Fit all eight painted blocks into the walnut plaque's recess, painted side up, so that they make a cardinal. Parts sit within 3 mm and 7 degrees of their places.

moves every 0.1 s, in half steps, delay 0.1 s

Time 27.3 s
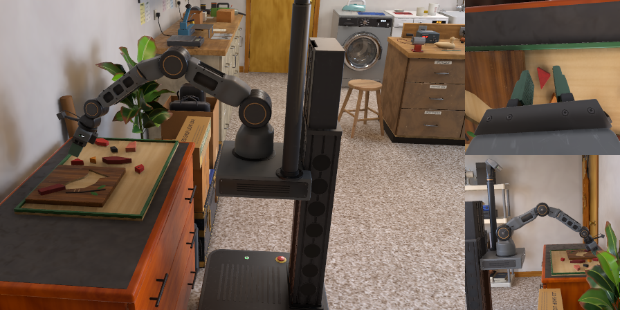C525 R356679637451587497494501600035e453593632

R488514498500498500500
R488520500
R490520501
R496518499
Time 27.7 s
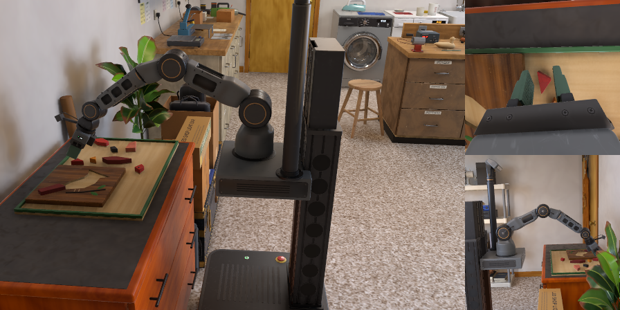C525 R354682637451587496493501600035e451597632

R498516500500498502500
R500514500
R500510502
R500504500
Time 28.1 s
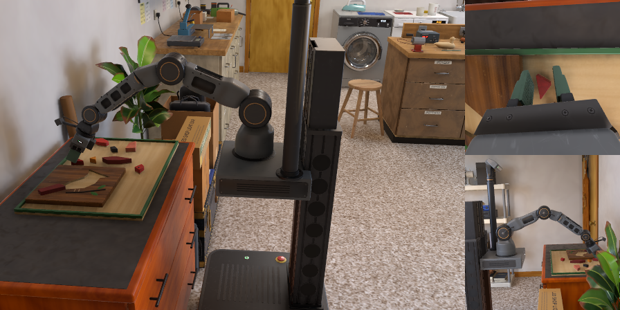C525 R353686637450587496493501600035e450599633

hold
R500500500500500500485
hold
hold
hold
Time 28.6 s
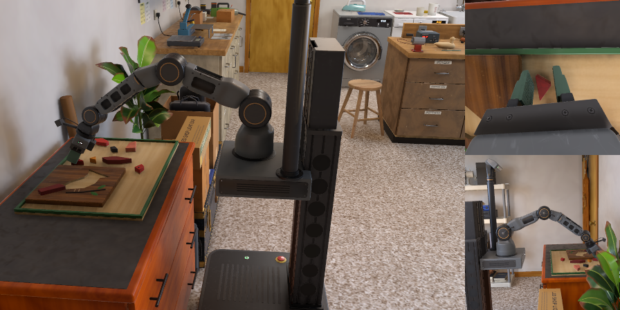C525 R353686637450586496493501600027e450599633

hold
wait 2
R500498500500500500496
hold
R500500500
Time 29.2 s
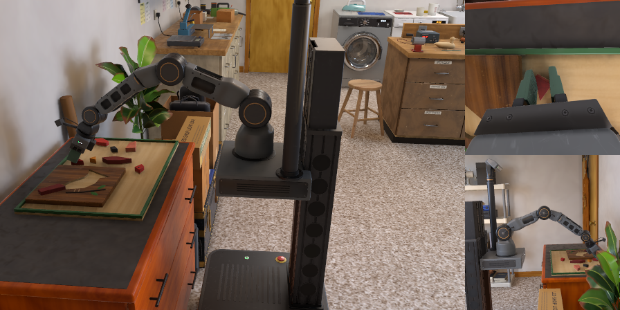C525 R353686637450587496493501600023e450599633

hold
R500498500
R500490500
R500482498502498498500
R505472495504490497500
R509466491507480493500
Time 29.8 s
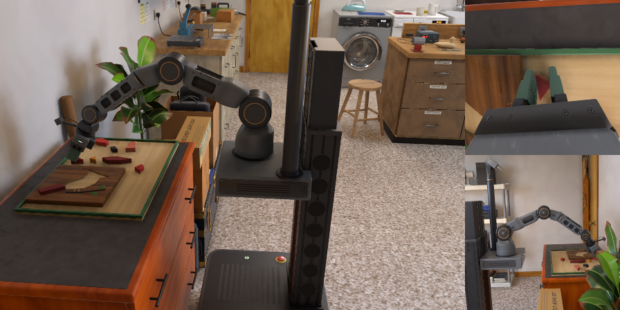C525 R353684637450587496492500600023e451598632

R516470484512466487500
R519478478514454484500
R521486476514448484500
R521490476512446485500
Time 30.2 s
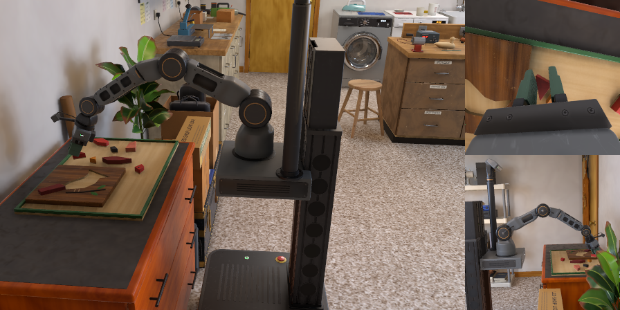C525 R356678634459591492469494595023e452595632

R523494477510446485500
R523496477508446485500
R523498479506446487500
R521498478504446486500
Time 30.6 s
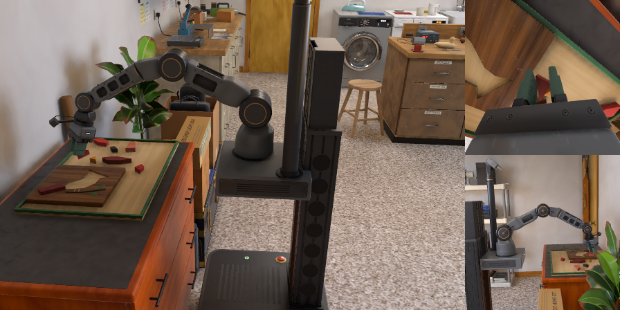C525 R362676628475596485430493571023e452596630

R521500478502446488500
R521500478502446488500
R523500479499444490500
R523500477497444490500
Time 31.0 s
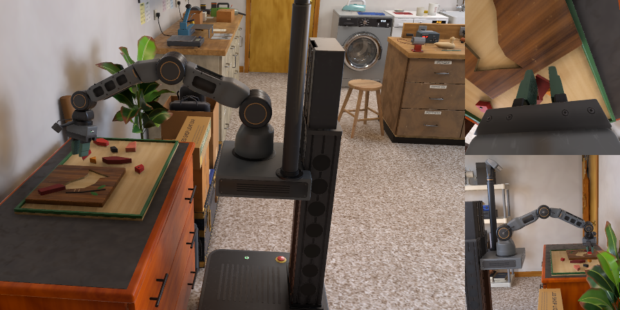C525 R366676624490597480408499538023e450599629

R521502476495446489500
R521502478493446491500
R521502478491444491500
R521500478489444493500
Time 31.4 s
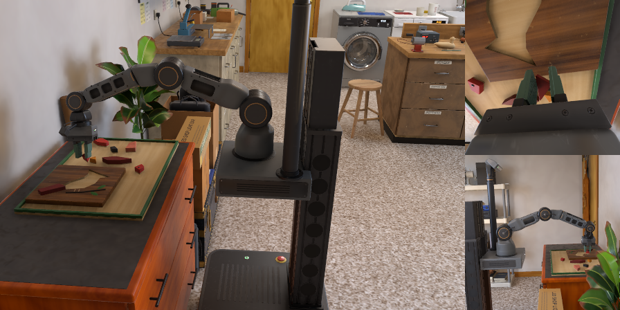C525 R371676619506597475400506498023e448603628

R523504479489446493500
R523504481487448492500
R521504480485446494500
R521506478483446494500
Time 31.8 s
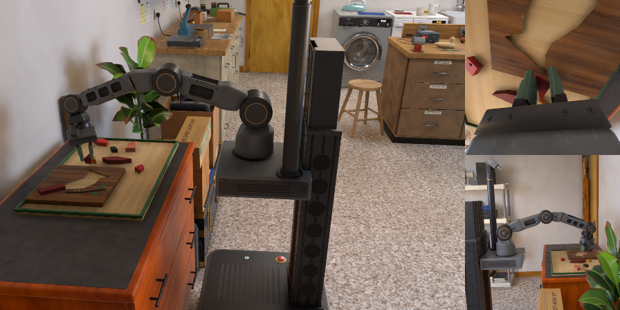C525 R375676615520594472407509463023e447608627

R521506478483448494500
R521506480483452494500
R516508486482458496500
R514508488484468496500
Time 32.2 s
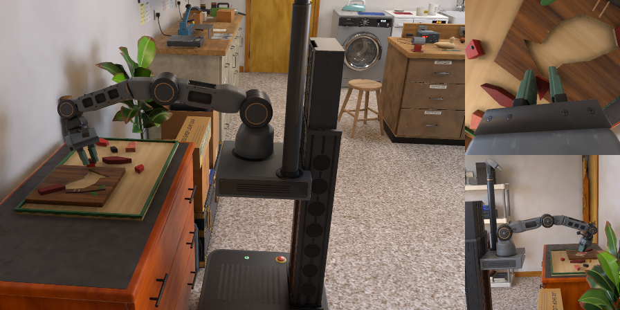C525 R380678610536589471431504428023e444617625

R509506491490478499500
R505504495494486499500
hold
hold
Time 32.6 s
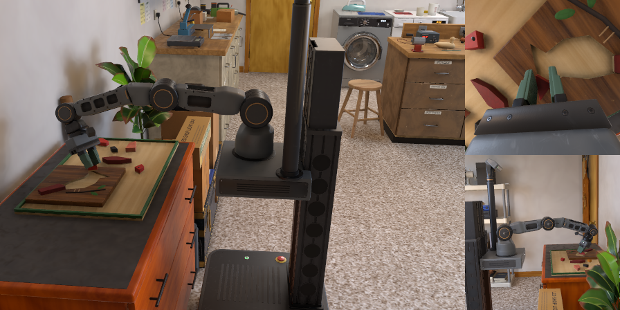C525 R381679609541586471442500418023e444620625

hold
hold
hold
R500502500
R500506500
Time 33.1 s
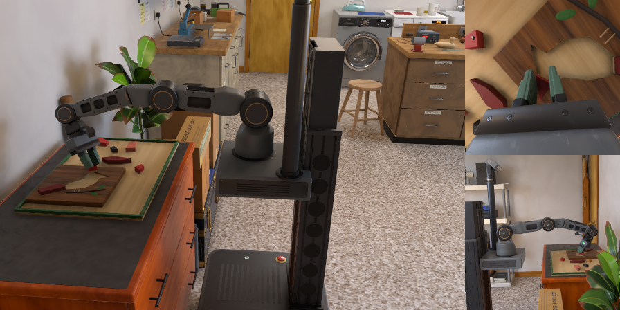C525 R381679609542586471443500418023e444621625

R500508500500498500500
R500508502
R500506502
R500506502
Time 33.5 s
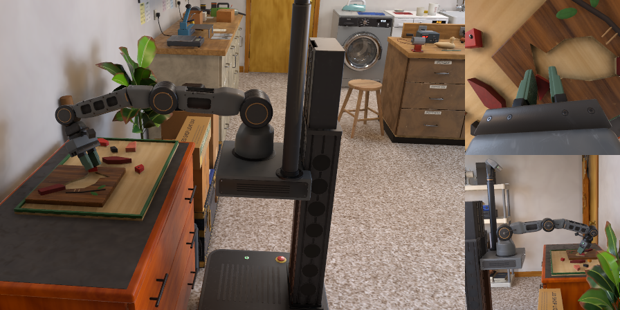C525 R381680609542586471444500417023e444622625

R500506502
R498508502
R498506502
R500504502
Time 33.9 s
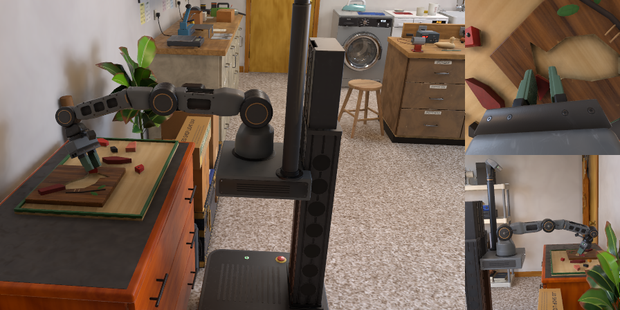C525 R381682609542586471444500417023e443624625

R500502502
R500502500
R500502500
hold
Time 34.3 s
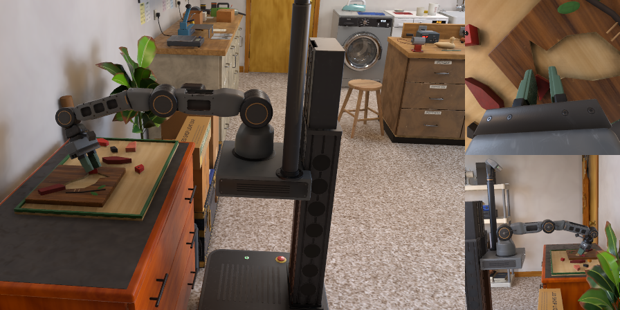C525 R381683609542586471443500418023e443625625

hold
R500500500500500500510
R500500500500500500505
hold
hold
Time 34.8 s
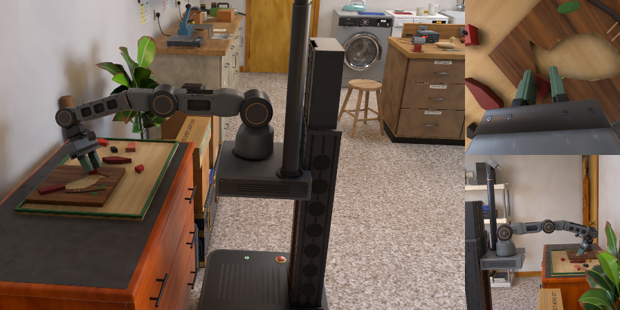C525 R381683609542586471443500417033e443625625

hold
hold
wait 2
R500490500
R502480502502500500522
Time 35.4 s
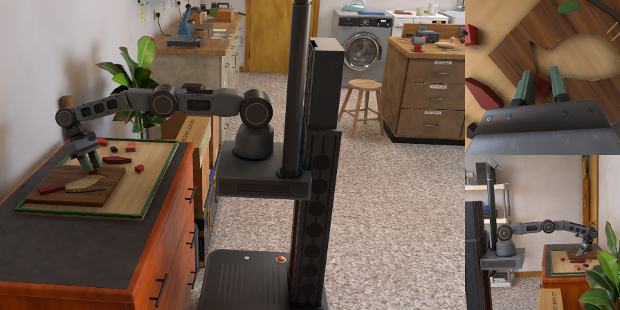C525 R381682609542586471443500417028e443624625

R504470513506492503500
R509468525507482505500
R517472542513466510500
R523480557519454510500
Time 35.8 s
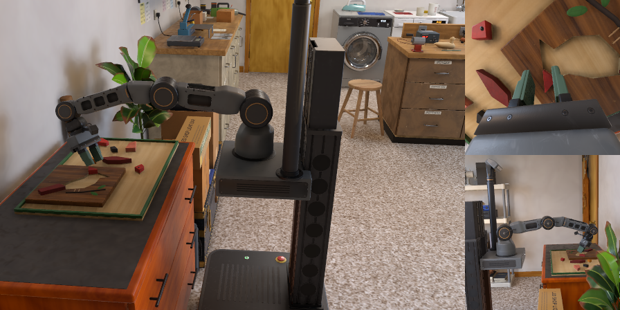C525 R383676615541589482455503411040e445614625

R524486564521448511500
R522492563519444506500
R523494561518442502500
R521496559518444500500
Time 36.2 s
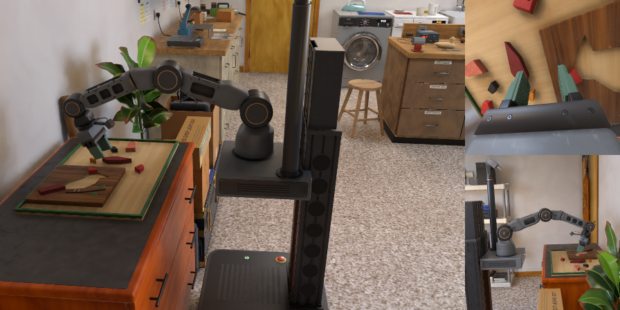C525 R388674628538592510492514401050e449601624

R521498557516444498500
R519500555515442494500
R519500555515442492500
R518500553513444490500
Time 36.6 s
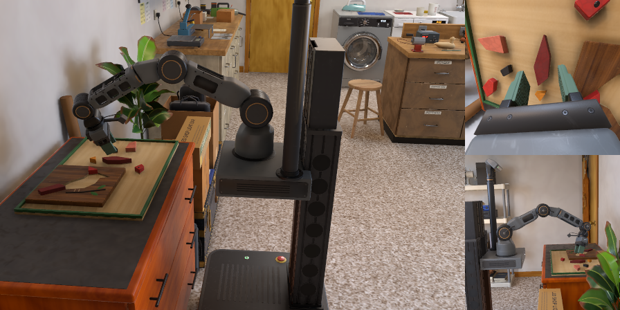C525 R392674640531589534533524409050e453594624

R518500551512444485500
R518502551512446483500
R518504549512446481500
R516504548511446479500
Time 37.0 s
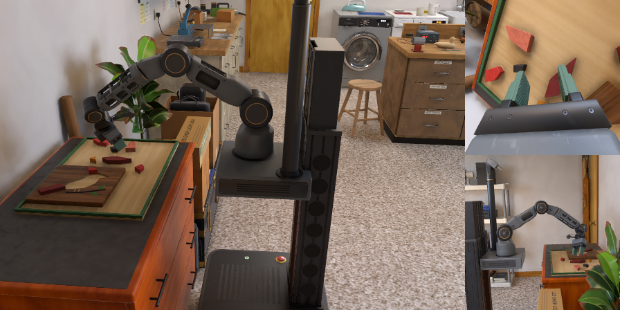C525 R396675651523582553569525432050e456589625

R516504546509448477500
R516504546509448477500
R517508544509448475500
R517510542507452475500
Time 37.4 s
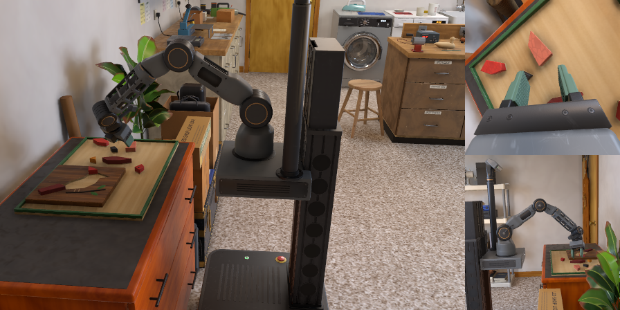C525 R399676661513574565593514465050e458585627

R514510536505460476500
R510508530504468482500
R506506519503480488500
R505504511503488492500
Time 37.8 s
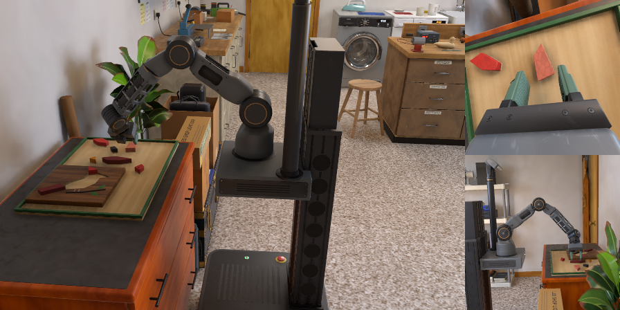C525 R401678667507571570599502488050e459584629

hold
hold
hold
R501506510
R502514518
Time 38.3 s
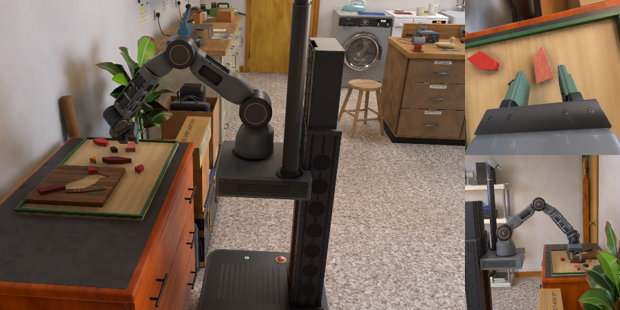C525 R402678668506570571600500491050e459584629

R501520520
R500520514
R499520508
R499518504498500500500
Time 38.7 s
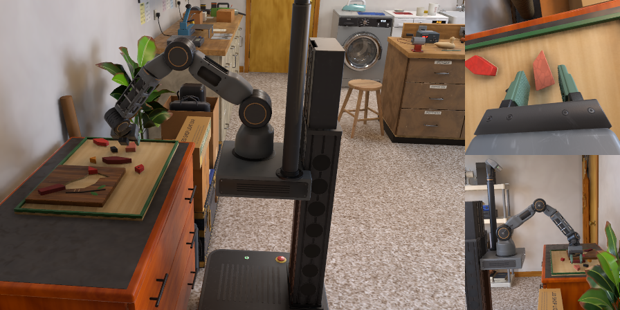C525 R402682671506570571600500491050e457586631

R500514500
R500510500
hold
hold
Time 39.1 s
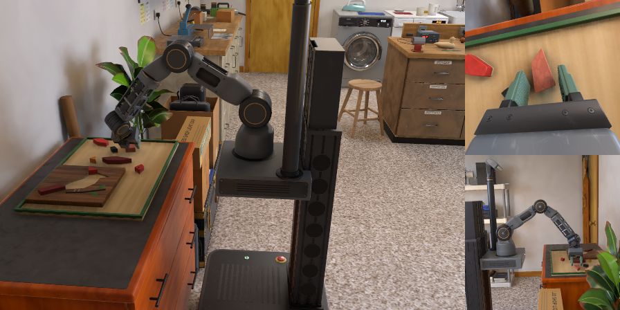C525 R402685672507571570600500491050e456588632

R500500500500500500483
hold
hold
hold
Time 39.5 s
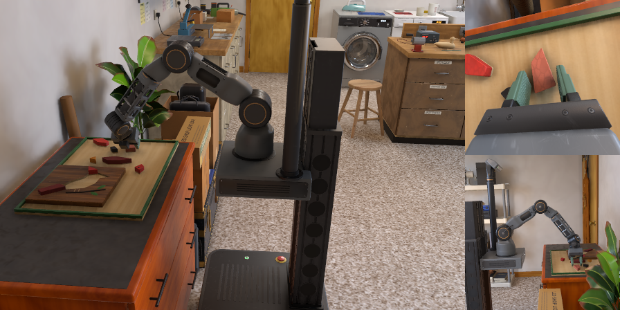C525 R402685672507571570600500491038e456588632

hold
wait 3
R500490500
R500478498502498500500
R495462489502492502500
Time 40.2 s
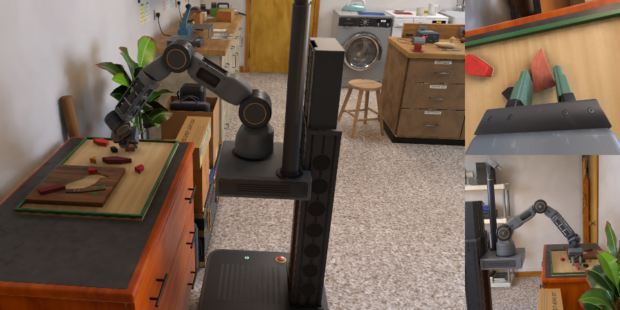C525 R402683671506571571600500491037e457587631

R489454474504482502500
R480454453505466505500
R470462436507450505500
R465472425507444507500
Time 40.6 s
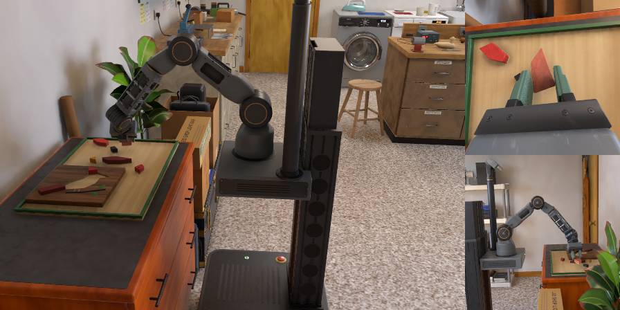C525 R398674663487568572599503515037e463579626

R466480421505444507500
R466484419503442504500
R466488415501442504500
R467492413499442504500
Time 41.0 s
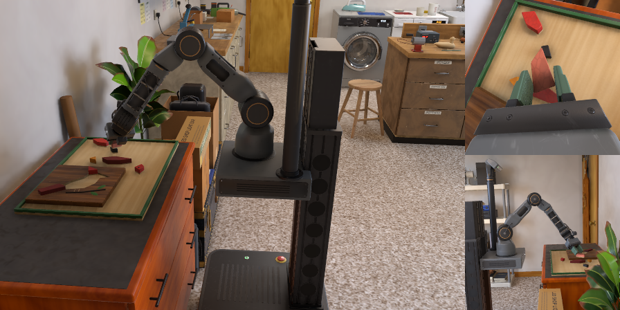C525 R391670645455564562584506554037e468574620

R467496411498442502500
R467498409498444500500
R467500407498444500500
R467500407498444500500
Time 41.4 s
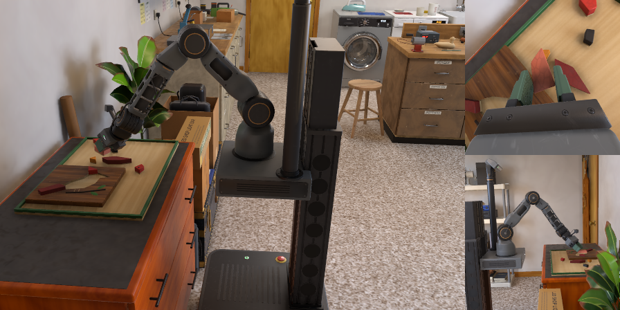C525 R384669626434564539555507583037e470573616

R470502405498444498500
R470506405501446496500
R469508407501448494500
R469510409503450494500
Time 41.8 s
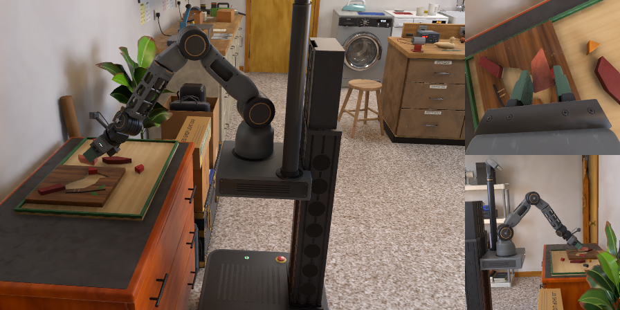C525 R377670606426566510519505598037e469574613

R473512414505452495500
R477516425507458495500
R481516443505468495500
R487514462502480496500
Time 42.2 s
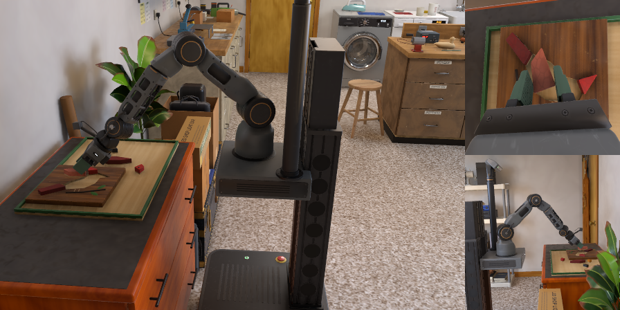C525 R373674590429569491488501599037e465579610

R493510477502488496500
R495506489
hold
hold
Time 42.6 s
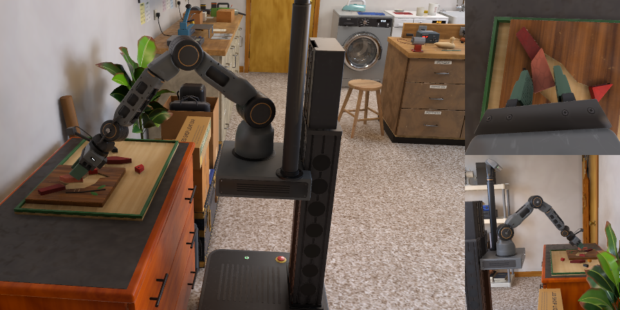C525 R372675587430571488483500599037e464580609

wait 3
R500502500
R500506500500498500500
R500508500
R500508500
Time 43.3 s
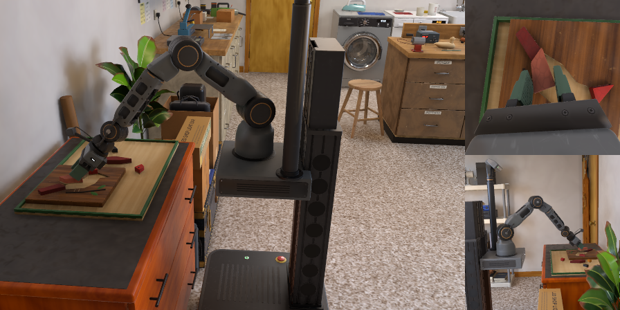C525 R372676587430571487482500598037e463581609

R500508500
R500508500
R500508500
R500508500
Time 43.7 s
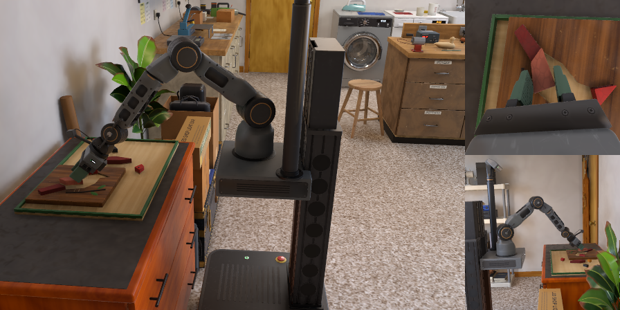C525 R371678587430571487482500598037e463582609

R500510500
R500510500
R500508500
R500506500
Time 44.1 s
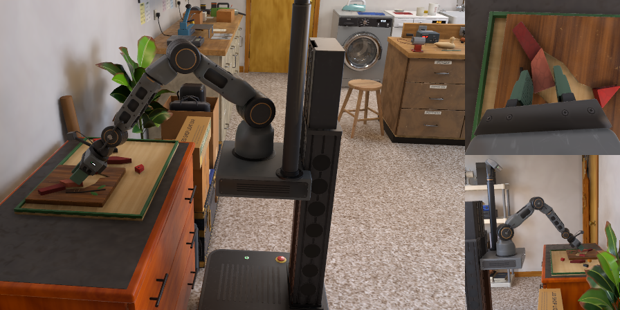C525 R371680587430571487482500598037e462583609

R500508500
R500508500
R500506500
R500504500
